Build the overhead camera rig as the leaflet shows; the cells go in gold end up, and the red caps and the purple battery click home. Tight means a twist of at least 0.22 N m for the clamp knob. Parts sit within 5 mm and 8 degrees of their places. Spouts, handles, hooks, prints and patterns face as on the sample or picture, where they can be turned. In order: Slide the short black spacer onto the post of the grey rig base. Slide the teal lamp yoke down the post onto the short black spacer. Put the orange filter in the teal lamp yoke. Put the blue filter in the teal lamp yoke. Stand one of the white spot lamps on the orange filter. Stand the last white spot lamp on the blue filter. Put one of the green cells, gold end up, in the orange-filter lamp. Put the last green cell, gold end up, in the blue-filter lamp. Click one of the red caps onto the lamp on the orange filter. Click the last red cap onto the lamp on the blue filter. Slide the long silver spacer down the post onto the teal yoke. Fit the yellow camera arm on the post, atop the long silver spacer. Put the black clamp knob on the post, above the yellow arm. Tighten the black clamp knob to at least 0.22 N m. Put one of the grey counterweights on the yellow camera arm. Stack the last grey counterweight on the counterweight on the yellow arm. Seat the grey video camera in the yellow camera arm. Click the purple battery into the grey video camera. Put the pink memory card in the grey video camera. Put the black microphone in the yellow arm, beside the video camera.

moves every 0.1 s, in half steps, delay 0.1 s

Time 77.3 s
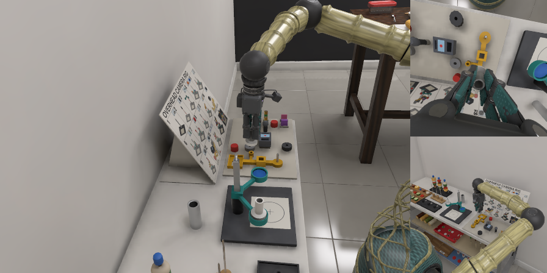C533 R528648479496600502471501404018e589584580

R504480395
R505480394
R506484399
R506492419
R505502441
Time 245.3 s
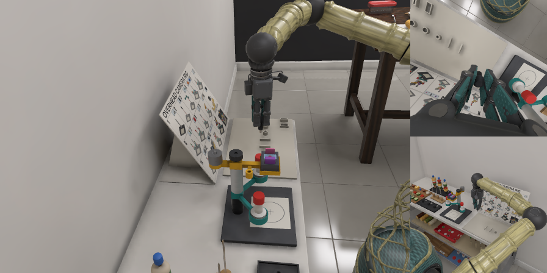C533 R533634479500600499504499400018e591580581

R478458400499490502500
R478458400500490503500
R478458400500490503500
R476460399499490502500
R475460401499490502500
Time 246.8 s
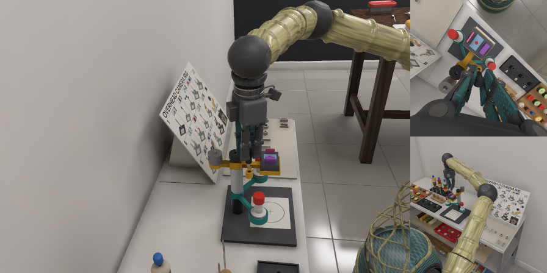C533 R518618417498600499523500403018e579574521

hold
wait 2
R501510498
R501522498
R500528500
R500526500
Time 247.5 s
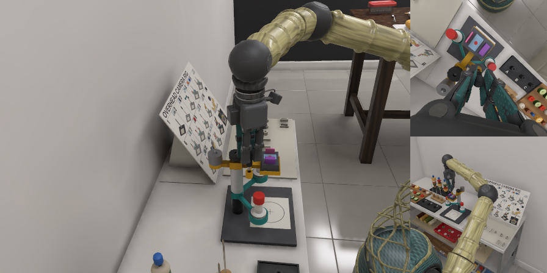C533 R518621417498600499523499403018e578576521

R500522500
R500520500
hold
hold
hold
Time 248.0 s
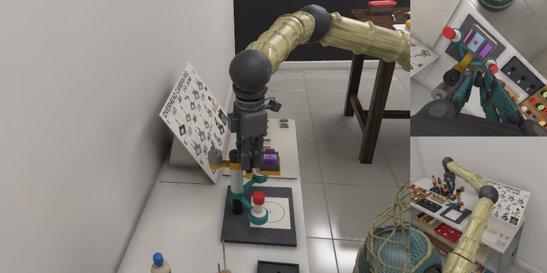C533 R518624417498600499523499403018e578577522

hold
R500502500500500500515
hold
hold
R500498500
hold
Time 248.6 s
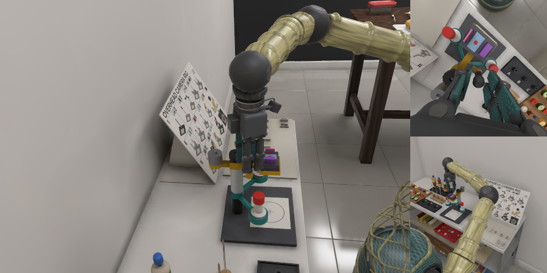C533 R518625417498600499523499403033e578577522

hold
hold
R500488500
R500470500500500500537
R503446500
R509430502
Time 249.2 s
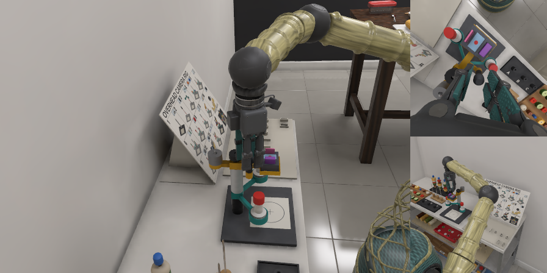C533 R518620417498600499523499403039e579575521

R525422507
R541420509
R547430511
R544444511
R531464509
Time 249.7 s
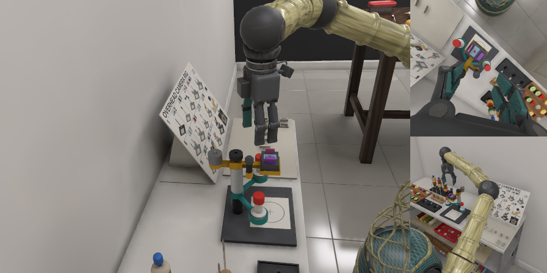C533 R527601419498600499523499403070e583564525

R516480505
hold
hold
R501500498
hold
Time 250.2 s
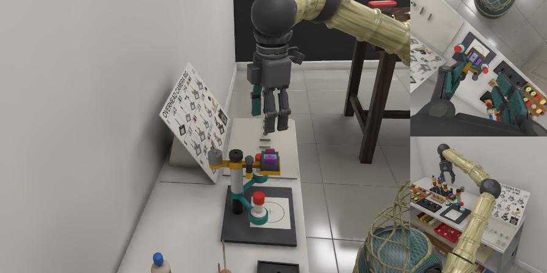C533 R530597420498600499523499403070e584563526

hold
hold
hold
hold
hold
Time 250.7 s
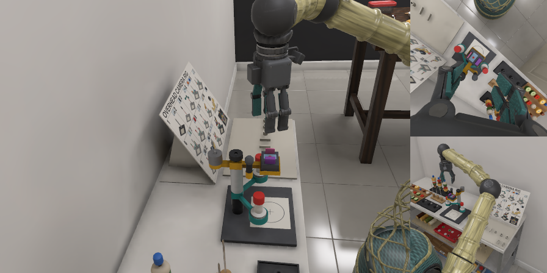C533 R530597420498600499523499403070e584563526

done
